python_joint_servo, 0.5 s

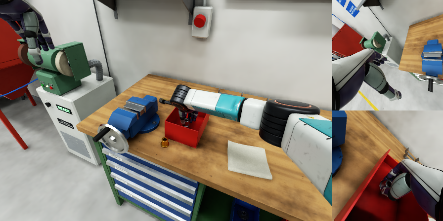R joints 67 37 -79 68 -144 73 -95, 659 -311 944, -1 0 -100, 70 -71 0, 17, tips 15 31 122, 21 62 123, 4 65 123, -12 58 120, -27 61 108. L joints 85 24 -44 83 47 -105 37, 626 130 1321, 0 0 -100, -100 0 0, 93, tips 15 10 122, 21 -103 119, 4 -105 123, -13 -106 119, -28 -101 98. Torso joints 520. Camera 116 -29 1445, 76 -26 -59, -32 -95 0
right.servo_j([1.169, 0.649, -1.384, 1.189, -2.506, 1.277, -1.658])
right.gripper.move(0.017)
right.move_thumb(0.015, 0.031, 0.122)
right.move_index(0.021, 0.062, 0.123)
right.move_middle(0.004, 0.065, 0.123)
right.move_ring(-0.012, 0.058, 0.120)
right.move_little(-0.027, 0.061, 0.108)
left.servo_j([1.482, 0.414, -0.765, 1.452, 0.817, -1.835, 0.647])
left.gripper.move(0.093)
left.move_thumb(0.015, 0.010, 0.122)
left.move_index(0.021, -0.103, 0.119)
left.move_middle(0.004, -0.105, 0.123)
left.move_ring(-0.013, -0.106, 0.119)
left.move_little(-0.028, -0.101, 0.098)
torso.move(0.520)

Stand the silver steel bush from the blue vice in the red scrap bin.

right.servo_j([1.153, 0.637, -1.392, 1.169, -2.519, 1.254, -1.645])
right.gripper.move(0.003)
right.move_thumb(0.016, 0.045, 0.116)
right.move_index(0.021, 0.054, 0.121)
right.move_middle(0.004, 0.058, 0.120)
right.move_ring(-0.012, 0.059, 0.120)
